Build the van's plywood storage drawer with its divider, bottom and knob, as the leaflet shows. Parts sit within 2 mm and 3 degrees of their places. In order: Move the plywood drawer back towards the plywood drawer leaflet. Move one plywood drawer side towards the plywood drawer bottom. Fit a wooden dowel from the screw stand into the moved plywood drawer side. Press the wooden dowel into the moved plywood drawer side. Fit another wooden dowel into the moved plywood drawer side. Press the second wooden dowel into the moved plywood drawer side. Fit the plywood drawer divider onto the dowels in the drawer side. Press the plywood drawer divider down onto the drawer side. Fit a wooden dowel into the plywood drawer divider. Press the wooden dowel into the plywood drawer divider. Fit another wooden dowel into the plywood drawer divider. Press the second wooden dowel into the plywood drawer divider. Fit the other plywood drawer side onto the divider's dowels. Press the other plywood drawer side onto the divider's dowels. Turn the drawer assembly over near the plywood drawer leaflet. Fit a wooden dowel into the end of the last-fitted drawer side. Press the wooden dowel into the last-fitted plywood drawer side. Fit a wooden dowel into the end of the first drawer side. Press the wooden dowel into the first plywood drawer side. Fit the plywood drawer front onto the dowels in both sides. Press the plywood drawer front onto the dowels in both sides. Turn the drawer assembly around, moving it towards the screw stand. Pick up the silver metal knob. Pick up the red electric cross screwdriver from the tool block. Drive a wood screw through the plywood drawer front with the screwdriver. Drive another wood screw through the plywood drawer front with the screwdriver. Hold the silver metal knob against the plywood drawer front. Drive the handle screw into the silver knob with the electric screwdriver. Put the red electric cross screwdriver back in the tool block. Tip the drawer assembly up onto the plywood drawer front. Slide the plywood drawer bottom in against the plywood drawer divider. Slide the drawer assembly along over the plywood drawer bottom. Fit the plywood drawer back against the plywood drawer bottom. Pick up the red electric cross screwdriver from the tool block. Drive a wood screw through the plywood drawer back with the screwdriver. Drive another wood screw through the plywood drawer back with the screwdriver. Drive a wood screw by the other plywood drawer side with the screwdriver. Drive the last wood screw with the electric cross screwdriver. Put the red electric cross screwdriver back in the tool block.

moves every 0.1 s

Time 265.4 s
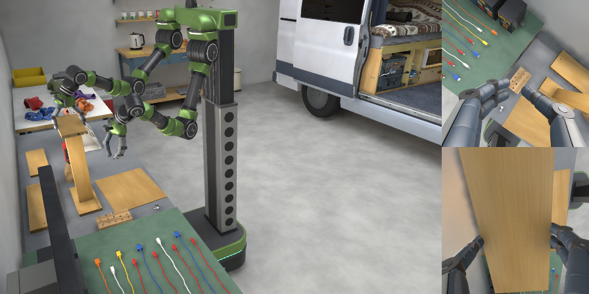C526 R327654632500600500586500550103t500441646i512560647m488560647e387630708 L390668579480594472412495548018t500518645i512483647m488483647e459665644

R501505501501500501500
R501511501
R502513502501500501500
R501509502501500501500
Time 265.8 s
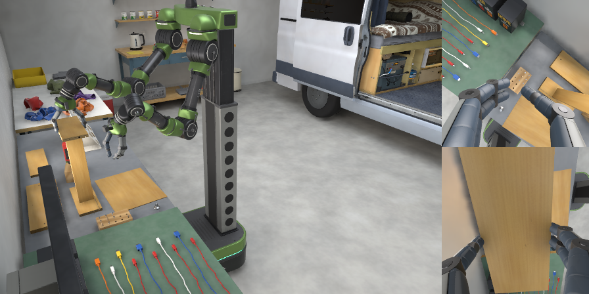C526 R327658631499600501586500550103t500441646i512560647m488560647e387631708 L390668579480594472412495548018t500518645i512483647m488483647e459665644

R501506502
R501505502
R501505502
R501504502
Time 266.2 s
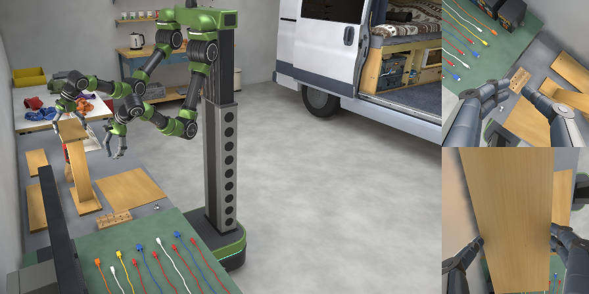C526 R327660632499600502586500550103t500441646i512560647m488561647e388632708 L390668579480594472412495548018t500518645i512483647m488483647e459665644

R501503502
hold
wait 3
R501504502
R501506502
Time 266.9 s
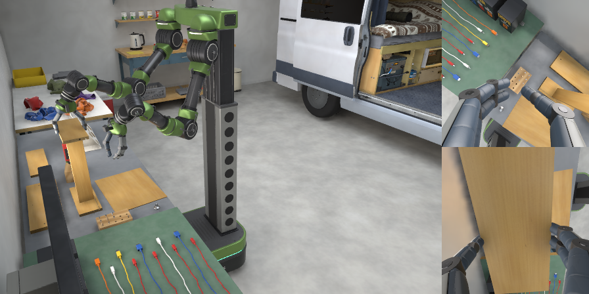C526 R327661632499600502586500550103t500441645i512561647m488561647e388632708 L390668579480594472412495548018t500518645i512483647m488483647e459665644

R501508502
R501509502
R501510502
R501511502
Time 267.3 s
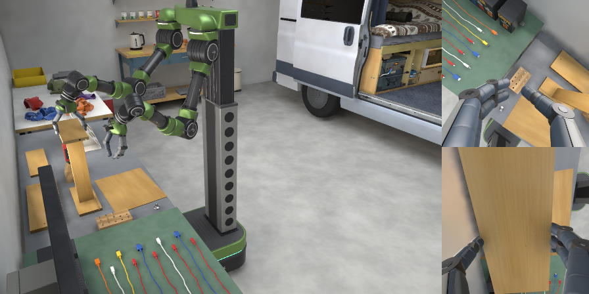C526 R327661632499600502586500550102t500441645i512561647m488561646e388632708 L390668579480594471412495548018t500518645i512483647m488483647e459665644

R501511502
hold
hold
R501505502t500528500i500476501m500476501
R501499502t500499500i500500501m500500501
